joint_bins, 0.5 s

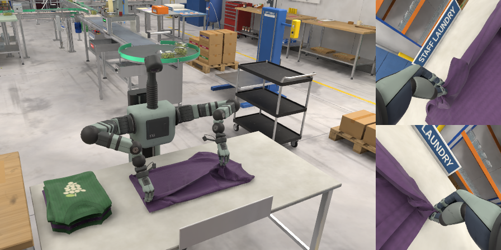R joints 116 48 59 125 59 27 -21, 480 -200 854, 0 -1 -100, 100 3 0, 0, tips 12 30 105, 17 42 105, 2 41 107, -10 39 103. L joints 117 69 77 133 72 15 -36, 438 255 916, 0 1 -100, -99 15 1, 0, tips 12 -31 105, 18 -44 106, 3 -43 106, -11 -38 102. Torso joints 655. Base. Camera 1772 -693 1925, -79 43 -43, 47 88 2

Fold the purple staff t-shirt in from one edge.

120 128 123 132 121 140 128 0 128 128 128 128 128 128 128 128 128 128 128 128 103 138 108 139 102 167 121 0 128 128 128 128 128 128 128 128 128 128 128 128 128 128 128 128
